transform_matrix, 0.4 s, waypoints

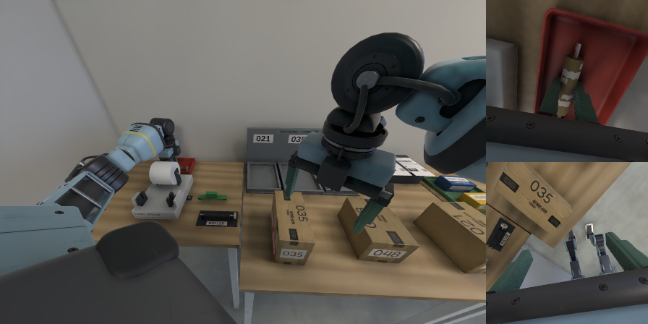R 426 68 1080, 0 0 -100, 0 -100 0, 110. L 462 702 839, -1 -1 -100, 80 60 -1, 21. Base. Camera 188 55 1312, 63 52 -58, 63 -78 0
right matrix: 1.000 -0.001 0.001 0.426 -0.001 -1.000 0.001 0.068 0.001 -0.001 -1.000 1.080; gripper: 0.110
left matrix: -0.602 0.798 -0.009 0.462 0.798 0.602 -0.013 0.702 -0.005 -0.015 -1.000 0.839; gripper: 0.021
base: 0.000 0.000 0.000

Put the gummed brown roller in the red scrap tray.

right matrix: 1.000 -0.001 0.001 0.427 -0.001 -1.000 0.000 0.068 0.001 0.000 -1.000 1.080
left matrix: -0.602 0.798 -0.009 0.462 0.798 0.602 -0.013 0.702 -0.005 -0.014 -1.000 0.838; gripper: 0.032
